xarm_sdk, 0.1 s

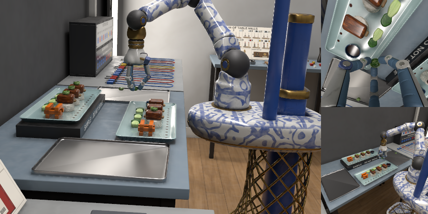R 440 59 101, -1 0 -100, 100 5 -1, 19, tips 0 -17 145, 17 9 146, -15 7 146. Base. Camera 281 1666 450, 4 -97 -26, -100 -5 5
arm.set_servo_cartesian([439.8, 58.8, 100.6, -179.5, 0.2, 93.1])
arm.set_gripper_position(115)
arm.move_thumb(0.0, -17.2, 145.4)
arm.move_index(17.0, 8.8, 145.7)
arm.move_middle(-14.8, 7.2, 146.3)
base.move(0.0, 0.0, 0.0)

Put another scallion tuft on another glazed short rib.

arm.set_servo_cartesian([402.4, 109.7, 101.4, -179.2, -0.4, 93.1])
arm.set_gripper_position(26)
arm.move_thumb(0.0, -14.1, 143.7)
arm.move_index(10.5, 6.5, 143.2)
arm.move_middle(-8.7, 4.9, 143.0)
base.move(0.0, 0.1, 0.0)
